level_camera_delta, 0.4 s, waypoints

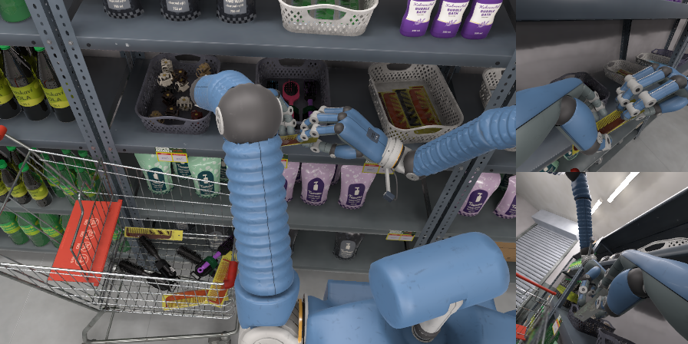R 137 1007 918, -84 43 33, -40 -90 17, 1, tips 26 60 198, 37 87 199, 7 86 199, -22 82 194. L 67 1040 952, 43 88 -21, -39 -3 -92, 51, tips 27 -36 198, 42 -112 200, 11 -112 199, -18 -66 95. Camera 2133, 0 78 62, 100 0 0

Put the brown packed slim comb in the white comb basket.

R500500500500500500505t500497500i500503500m500503500r500503500 L500500500500500500485t500492499i500504499m500503499r500498495
